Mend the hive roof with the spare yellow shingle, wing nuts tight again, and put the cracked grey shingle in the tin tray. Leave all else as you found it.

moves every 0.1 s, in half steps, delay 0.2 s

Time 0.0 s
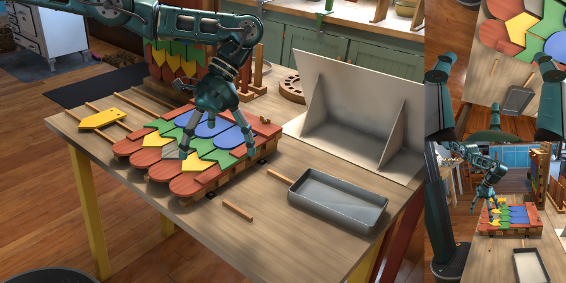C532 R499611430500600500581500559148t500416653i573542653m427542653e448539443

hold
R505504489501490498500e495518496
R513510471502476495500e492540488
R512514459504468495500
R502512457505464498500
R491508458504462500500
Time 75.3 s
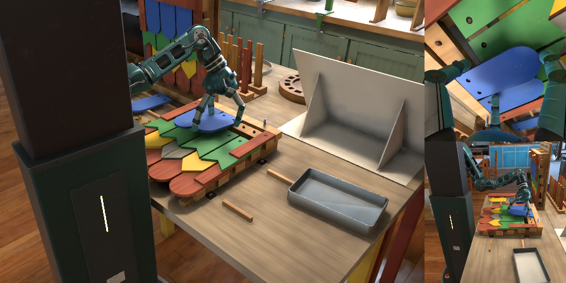C532 R501634499492599491403494524121t500442653i579545649m450529653e435595475

R506494507482500516500
R505496504488500512500
R503498503492500507500m500500501
hold
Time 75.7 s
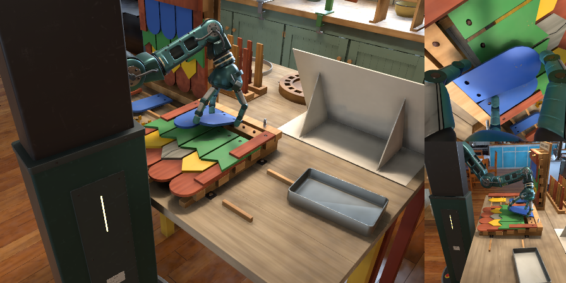C532 R501633500481596480404486525121t500442653i579546649m450529652e442589480

Ri495497503
R502500501
Rt500501500
Rt500505500m509495501
Rt500509500m516491500
hold
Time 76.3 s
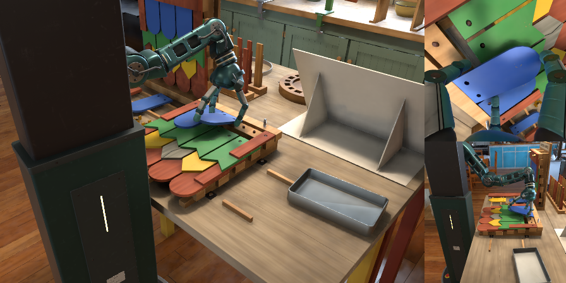C532 R501633500479595478404485525121t500442653i579546649m450529653e443588481

hold
R502500501t500509498i493496503
Rt500510497m509495499
Rt500511497
Rt500514497
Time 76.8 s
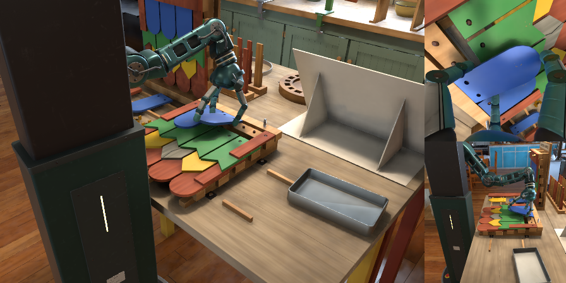C532 R501633500479595478404485525112t500449652i579546649m456525654e443588481

Rt500517496i494496503
hold
hold
Rt500500503i505503497m510494498
Rt500501504i508505495m511494498
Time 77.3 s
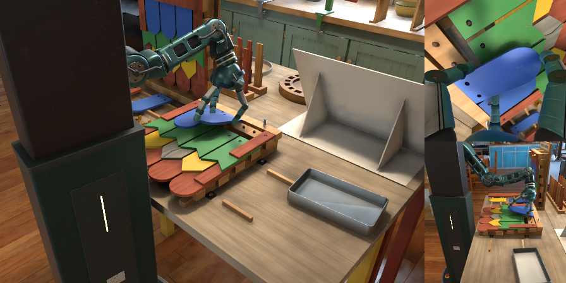C532 R502633500479595478404485525111t500452651i579546649m455526654e443588481

Rt500502504i510506493
Rt500507501i504502497
Rt500510499i498499501m509495498
Rt500510499i495497503
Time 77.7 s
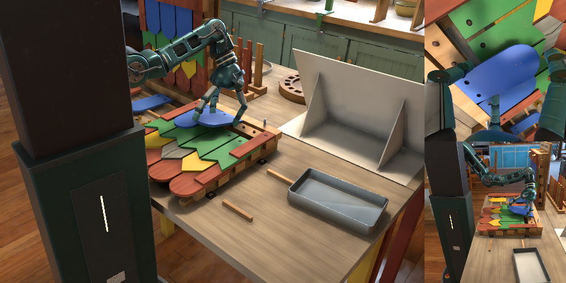C532 R502633500479595478404485525118t500447655i587550644m457525653e443588481

hold
hold
hold
hold
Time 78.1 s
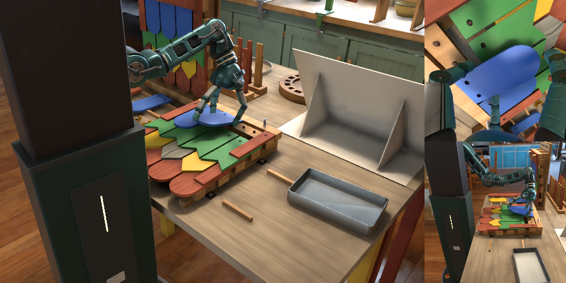C532 R502633500480595478404485525115t500449654i583548646m457525652e443588481

R500498500499500502500
R498496499498500504500
R498494499498500505500
R497490497498500504500
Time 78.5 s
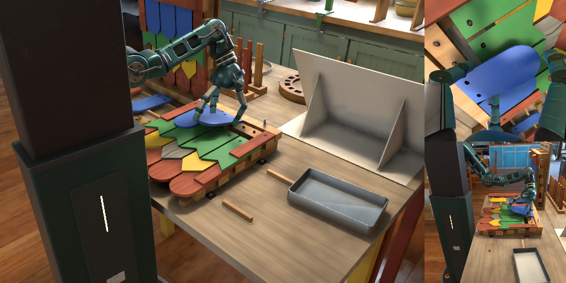C532 R502633500479595477404485525115t500449654i583548646m457525652e443588481

R494484495500500500500
R492472490511500490500
R490464489520500481500
R493472492516500485500
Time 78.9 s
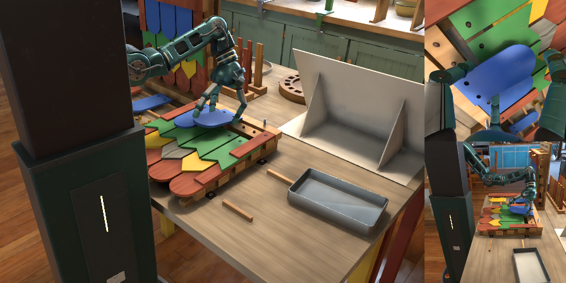C532 R501630500479595477404485525114t500449655i583548646m457525652e442589480

R495488496
hold
hold
hold
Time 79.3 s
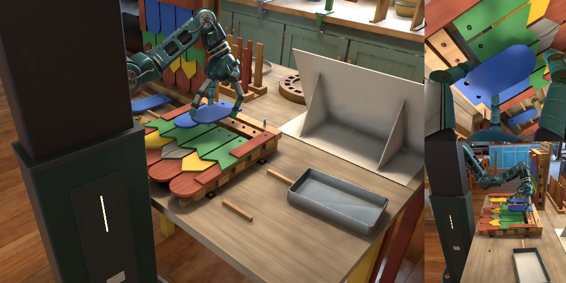C532 R500626498487598486403491524114t500449655i583548646m457525652e439592477

hold
R488498512
R476500524501502498500
R462500540
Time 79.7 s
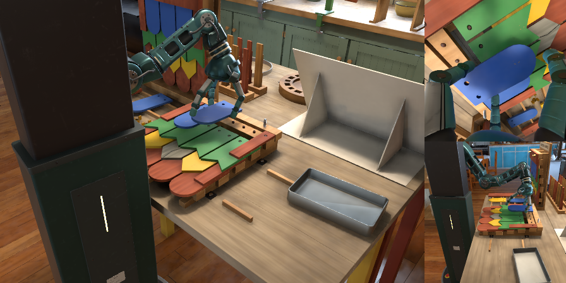C532 R500626498487598486403490524114t500449655i583548646m457525652e439592478

R450500552501502498500
R440500563
R434500567501502498500
R433498570501504498500
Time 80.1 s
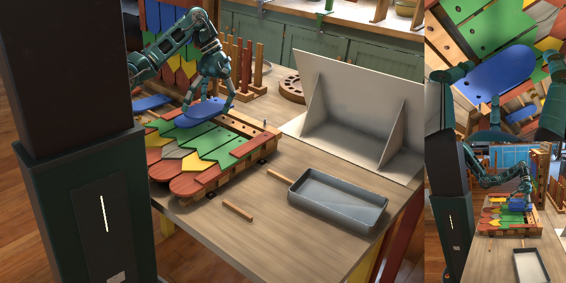C532 R491626508488598486404492525114t500449655i583548646m457525652e433593482

R433500570
R433500570500502500500
R433498570501504498500
R433498570
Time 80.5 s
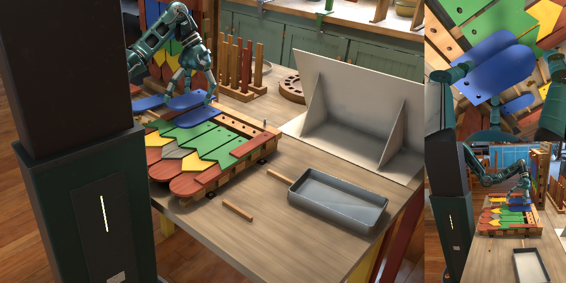C532 R477626523489599487404493527114t500449655i583548646m457525652e427593488

R431500569501502498500
R431500569501502498500
R433498570503504497500
R433498570508504497500
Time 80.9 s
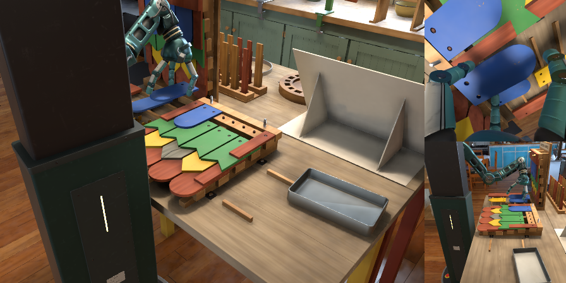C532 R462626538491599487404495529114t500449655i583548646m457525652e421590496

R433502569510502498500
R435514565503502499500
R441530561497502501500
R461556542495502502500
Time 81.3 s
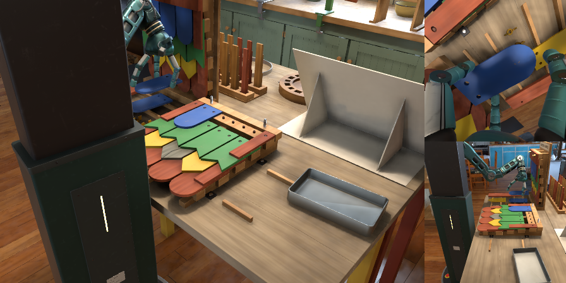C532 R448626553493599492405496531114t500449655i583548646m457525652e415586504

R482578520
R496576505497500501500
R500558500
R501536498
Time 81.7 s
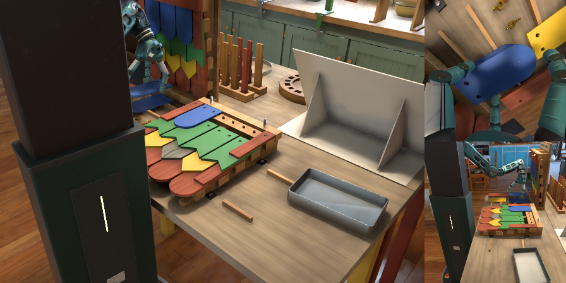C532 R441639560492599488405496532114t500449655i583548646m457525652e413583509

R501522498
R500510500
hold
hold
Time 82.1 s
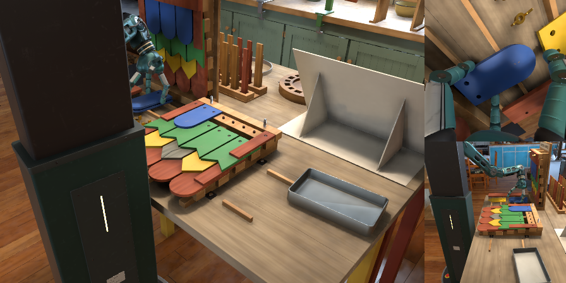C532 R441647560492599488405496532114t500449655i583548646m457525652e413582509

hold
Rt500492497i495497504m492504500
Rt500490496i492496505m486508499
Rm482511498
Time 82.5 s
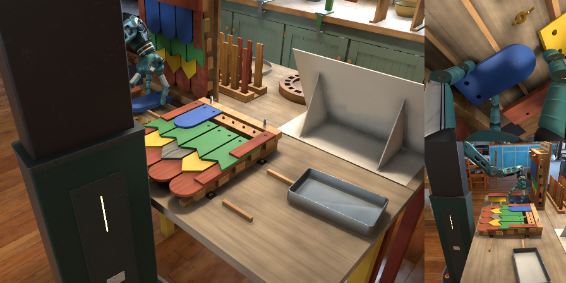C532 R441647560492599488405496532114t500449655i583548646m457525652e413583509

Rm491505499
Rm502499500
Rm508496502
hold
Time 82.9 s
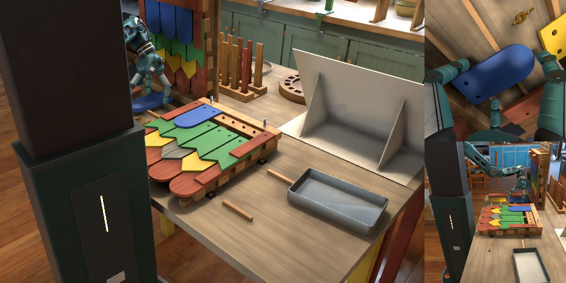C532 R441647560492599488405496532127t500439651i576544651m442534651e413583509

hold
Rm502499500
hold
hold
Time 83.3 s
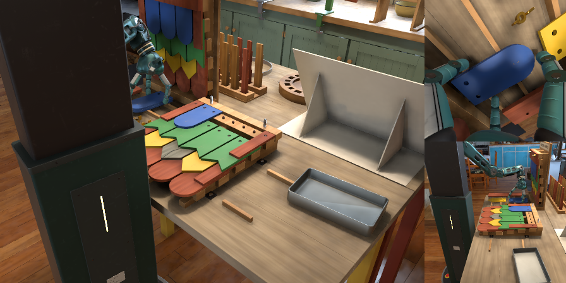C532 R441647560492599488405496532121t500439651i575543651m450529653e413583509

hold
R500460500
R503422497501500498500
R516416479503500497500
R533432456503498497500
R551460437506498496500
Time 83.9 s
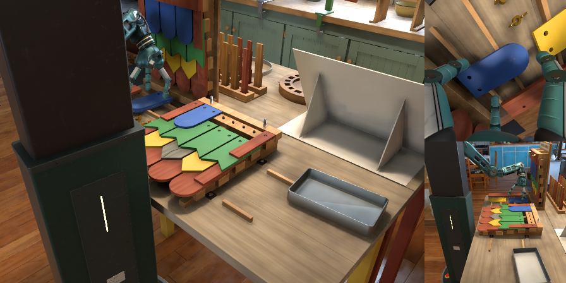C532 R442636560493599489405497532121t500439651i575543651m450529653e413584507

R562484427507496494500
R564498422508496493500
R564500422508496493500
R564502424508496493500
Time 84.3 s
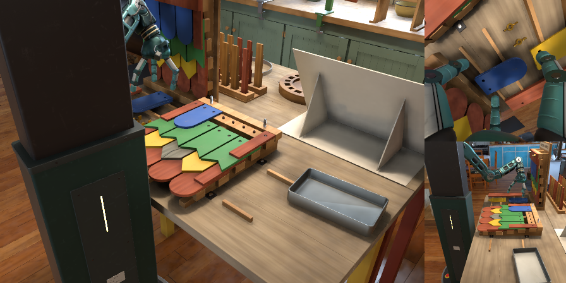C532 R453629547496600494404498529121t500439651i575543651m450529653e416593494

R564502424508496493500
R564502424508498493500
R564500424509498491500
R564500424510496492500
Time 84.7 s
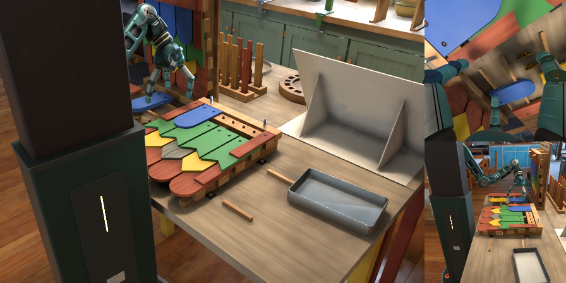C532 R466629531502600501404501527121t500439651i575543651m450529653e418599481

R560502426510496493500
R550504439507498494500
R535506457505498494500
R519506478
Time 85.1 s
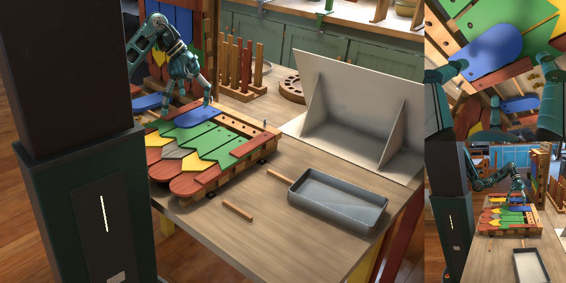C532 R480630515506600508403504525121t500439651i575543651m450529653e418602471

hold
R500500500
hold
hold
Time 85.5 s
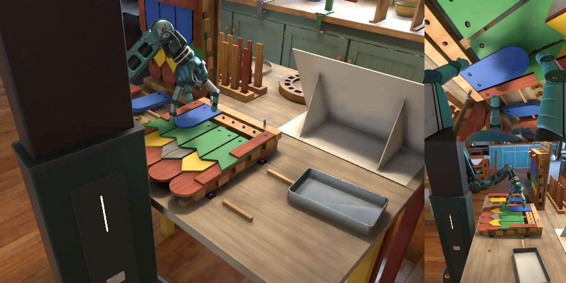C532 R483630511508599510403506524121t500439651i575543651m450529653e418602469

hold
hold
R500510500
R500520500
R500524500498500499500
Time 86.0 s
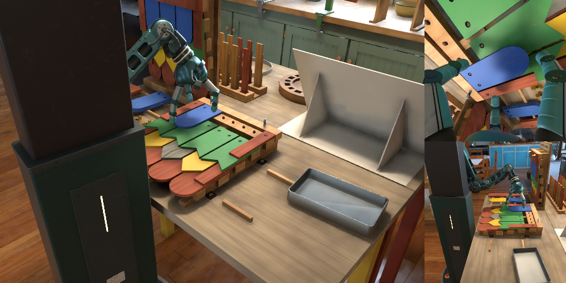C532 R483630511509599510403506524121t500439651i575543651m450529653e417602469

R500522500
R503516503
R506510507503500499500
R508502510
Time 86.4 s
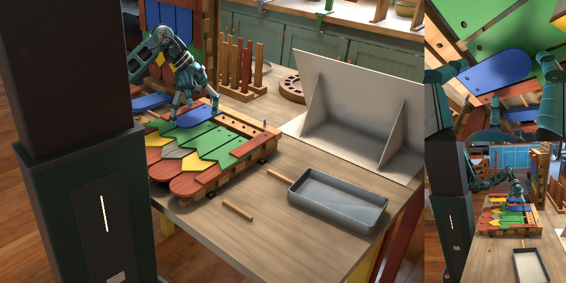C532 R483635511509599508403506524121t500439651i575543651m450529653e416603468

R510500511i498499502
R509500509500500500500i495497503
Ri493496504
R502500501497500503500i490494505
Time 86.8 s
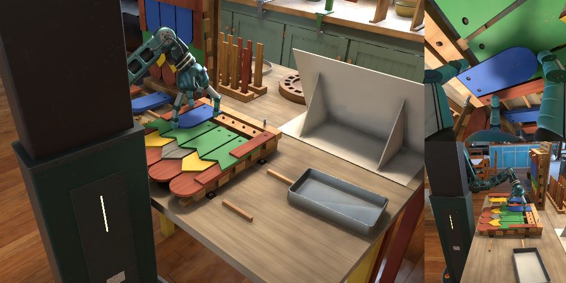C532 R485636513509599509403506524122t500439651i578545650m450529653e418602469

R501498503494500504500i488493505
R505496504492500507500i487493505
R507494508488500512500i489493504
R509494509484500517500i490494503
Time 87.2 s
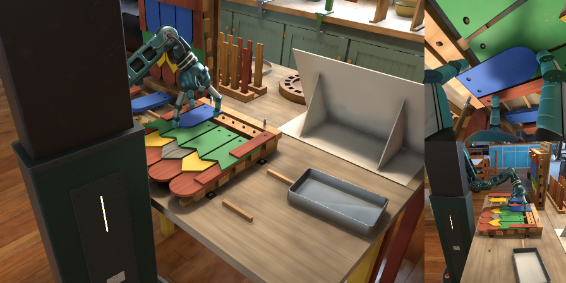C532 R485636513506600506403504524121t500439651i575543652m450529653e420601471

R510492511480500519500i492495502
R510492511477500520500i492496502
R508492510478500519500m501500500
R507494508481500518500i491495504
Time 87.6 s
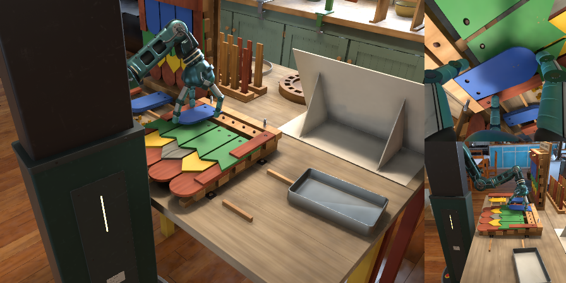C532 R485635513493600493403495524121t500439651i576544651m450529652e428596479

R507496508484500515500i490494505
R506496507488500512500i489494506
R504498506492500507500
Ri488493506
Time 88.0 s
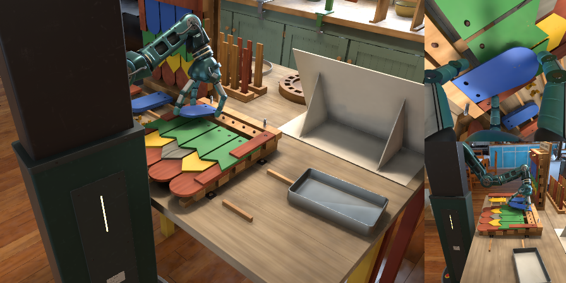C532 R486633514481596480404486525121t500439651i577544651m450529652e435590486

R505500504497500501500i487493505
hold
Ri491495503m500500501
Rt500507501i494496502m510494501
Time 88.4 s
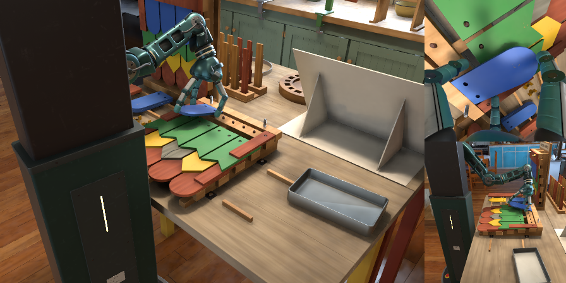C532 R486633514478595477405484526121t500439651i576544652m450529652e436589487

Rt500512501i495497501m516491500
Ri495497501
hold
R502500501t500509500i491495503
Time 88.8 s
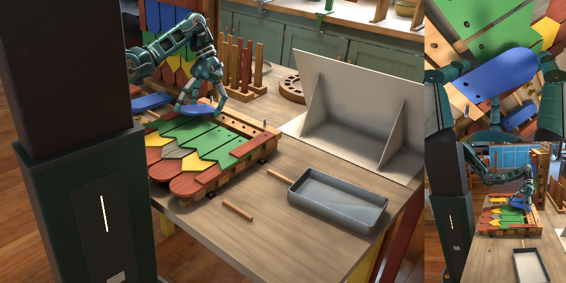C532 R486633514478595477405484526112t500447652i577545650m456525653e436589487

Rt500515498i489494505
Rt500519497i487492506
Rt500521496
Rt500523496i488493506
